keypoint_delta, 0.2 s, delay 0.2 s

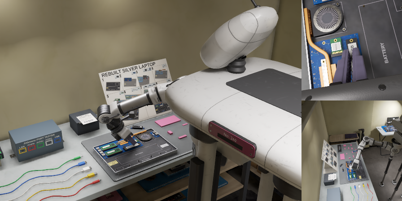R -86 914 1426, 50 81 30, 54 -2 -84, 5. Base. Camera 962, 0 44 90, 100 0 0

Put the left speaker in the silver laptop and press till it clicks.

R504479506447500550513500502 B500500500
